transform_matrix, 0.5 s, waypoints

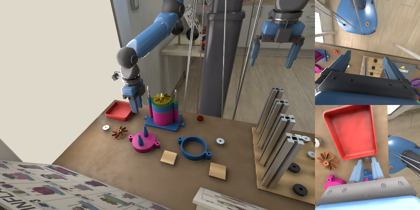R 352 -295 35, 0 0 -100, -100 1 0, 26. L 212 171 215, 0 0 -100, 0 100 0, 94. Base. Camera 830 22 462, -73 -33 -60, -36 93 -8
right matrix: -0.006 -1.000 0.000 0.352 -1.000 0.006 -0.004 -0.295 0.004 -0.001 -1.000 0.035; gripper: 0.026
left matrix: -1.000 0.000 0.000 0.212 0.000 1.000 0.000 0.171 0.000 0.000 -1.000 0.215; gripper: 0.094
base: 0.000 0.000 0.000

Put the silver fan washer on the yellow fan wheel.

right matrix: -0.005 -1.000 0.001 0.352 -1.000 0.005 -0.003 -0.295 0.003 -0.001 -1.000 0.021
